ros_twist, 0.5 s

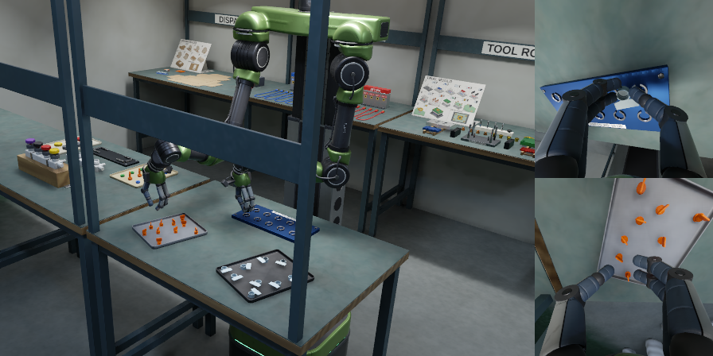R 563 -261 922, 0 0 -100, -10 100 0, 26, tips 0 -22 145, 12 21 147, -12 21 147. L 294 -54 878, 5 28 -96, -36 -89 -28, 12, tips 0 15 145, 12 -12 146, -12 -16 147. Base. Camera 1707 1076 1727, -75 -55 -37, -60 80 4

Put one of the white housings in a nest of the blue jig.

right_twist: {linear: {x: 0.000, y: 0.000, z: 0.000}, angular: {x: 0.00, y: 0.00, z: 0.00}}
right_gripper: {position: 0.026}
right_thumb: {thumb_x: 0.000, thumb_y: 0.000, thumb_z: 0.000}
right_index: {index_x: 0.000, index_y: 0.000, index_z: 0.000}
right_middle: {middle_x: 0.000, middle_y: 0.000, middle_z: 0.000}
left_twist: {linear: {x: -0.011, y: -0.009, z: -0.007}, angular: {x: 0.01, y: 0.01, z: -0.02}}
left_gripper: {position: 0.000}
left_thumb: {thumb_x: 0.000, thumb_y: 0.000, thumb_z: 0.000}
left_index: {index_x: 0.000, index_y: 0.000, index_z: 0.000}
left_middle: {middle_x: 0.000, middle_y: 0.000, middle_z: 0.000}
cmd_vel: {linear: {x: 0.000, y: 0.000}, angular: {z: 0.000}}
